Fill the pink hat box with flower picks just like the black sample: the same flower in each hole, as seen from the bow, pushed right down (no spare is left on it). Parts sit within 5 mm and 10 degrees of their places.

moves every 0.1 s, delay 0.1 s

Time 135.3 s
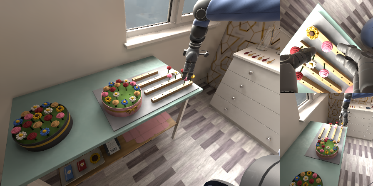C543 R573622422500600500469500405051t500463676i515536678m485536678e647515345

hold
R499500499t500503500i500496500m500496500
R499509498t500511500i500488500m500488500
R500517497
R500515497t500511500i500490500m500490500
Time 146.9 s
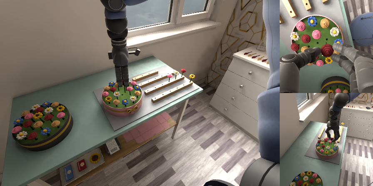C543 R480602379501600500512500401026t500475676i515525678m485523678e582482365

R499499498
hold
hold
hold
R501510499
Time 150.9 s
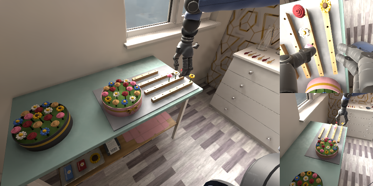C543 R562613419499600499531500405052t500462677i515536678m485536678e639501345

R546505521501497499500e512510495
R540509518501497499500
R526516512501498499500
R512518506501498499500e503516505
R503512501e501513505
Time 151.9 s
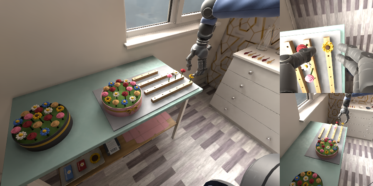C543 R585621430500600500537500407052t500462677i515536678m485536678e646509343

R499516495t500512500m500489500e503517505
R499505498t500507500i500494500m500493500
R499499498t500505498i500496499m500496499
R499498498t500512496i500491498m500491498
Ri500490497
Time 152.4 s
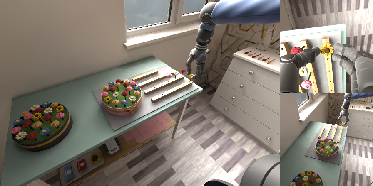C543 R585627429500600500537500407030t500474676i515526678m485525677e648514344

R499497499t500507498i500493498m500495499
R499486499t500509497i500490497m500494498
R499473499t500511497i500489497m500493498
R499460499m500492498
R498451498t500512496i500488497e495480495
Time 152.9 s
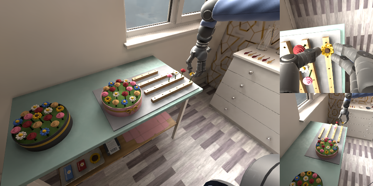C543 R585622429499600500537500407026t500476676i515526678m485523677e648512342

R490446496
R480450493t500513495i500488496m500491497
R467463488t500515495i500486496m500489497
R457477484e480483509
R450488482t500514495e478485512
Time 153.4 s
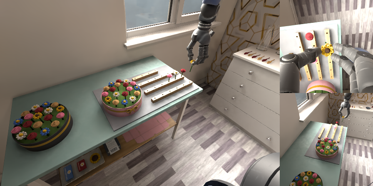C543 R578599426499600501537501407026t500476676i515525678m485523677e644502341

R447494481m500490497e478490514
R447498480e478493515
R447499480t500512496i500487496m500491497e477493515
R447499481e476493515
R447499481i500488496m500492497e474494516
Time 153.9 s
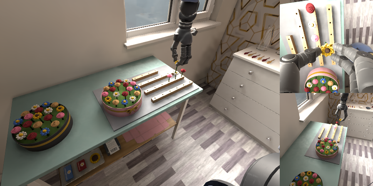C543 R551596417501600500537500407026t500476676i515525678m485523678e632494347

R447499481e473494516
R447499480e471494516
R447499480e469494516
R446499480e468495516
R447499481e467496515
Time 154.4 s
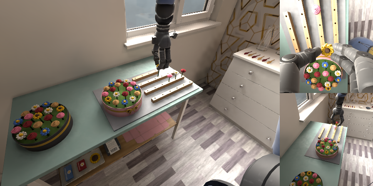C543 R523596407501600500537500407026t500476676i515525678m485523677e616489355

R447498481e465496515
R448499481e464497514
R448499481e463497513
R447499480t500510497i500489497m500493498e461498513
R448499480t500511496i500488496m500492497e461498512
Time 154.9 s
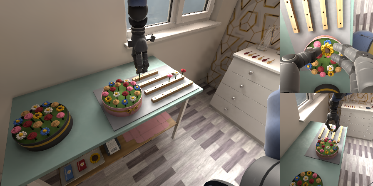C543 R496596397501600500537500407026t500476676i515525678m485523677e595484362

R453504482t500510497i500489497m500493498e463501512
R459509484t500508498i500490497m500494498e468506512
R475516490t500510497m500493498e481511511
R490518496t500511496i500489496m500492497e493513509
R499512499t500512496e501510506
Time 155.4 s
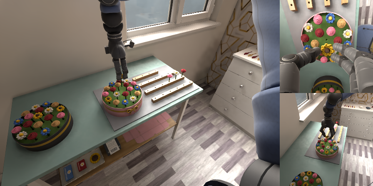C543 R474600389501600500537500407026t500475676i515525678m485523677e577485368

R500503499500500501500t500508498i500492498m500495499e502505503
R499498498
hold
Rm500495498
hold
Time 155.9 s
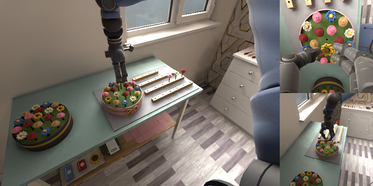C543 R473603389500600500537500407027t500475677i515525678m485523678e576487369

R500504498t500507498i500492498m500496498
R500513497
R500519497t500506498m500496499
R499520498t500507498
R499517498
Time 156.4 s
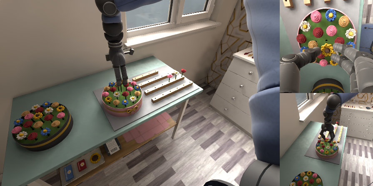C543 R473609389500600500537500407027t500475677i515525678m485523677e576490371

R500515499
R500514499e499509504
R499515501e498508504
R499512501
R499505500
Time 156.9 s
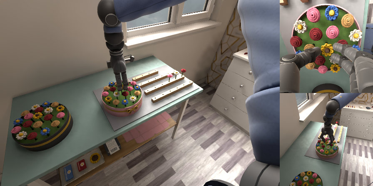C543 R473617389500600500537500407027t500475677i515525678m485523677e574494373

hold
Rt500508497i500491497m500495498
Rt500509497i500490497m500494498
Rt500507498i500491498
Rt500502500i500497500m500498500
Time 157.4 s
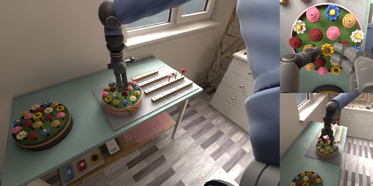C543 R473619389500600500537500407026t500476676i515526678m485523677e574495374

R499500499t500499500i500501500m500501500
Rt500497500i500502500m500502500
R498498499t500496500i500503500m500503500
R498490499t500494500i500504500m500504500
R499480499t500491501i500505500m500507501
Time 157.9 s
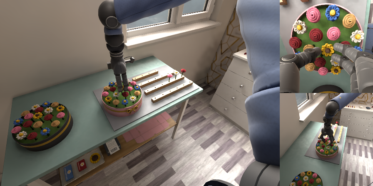C543 R473618389500600500537500407029t500475676i515528678m485525677e574495374

R501468499
R503460499t500497500i500501500m500503501
R511459502e514480486
R520461506e521481484
R528465508
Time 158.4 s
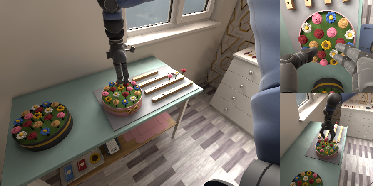C543 R476602390500600500537500407042t500467676i515532678m485531678e579487368

R531470509e526484482
R526477507e517478480
R518483504e510482485
R508490501
R502496500
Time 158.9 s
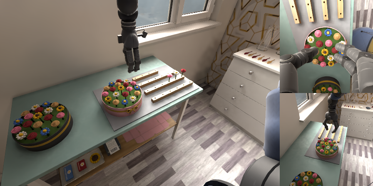C543 R490588394499600500537500407041t500468676i515531678m485531678e591476358

hold
hold
hold
hold
hold
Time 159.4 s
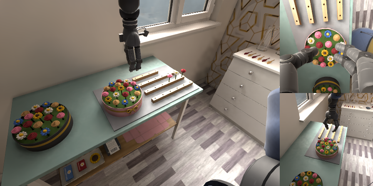C543 R490588394500600500537500407041t500468676i515531678m485531678e591476358

R499499498
hold
hold
hold
hold
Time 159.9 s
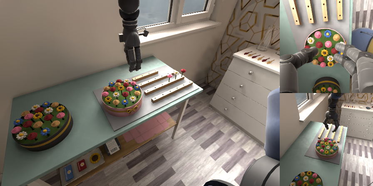C543 R490588394500600500537500407041t500468676i515531678m485531678e590476358

done
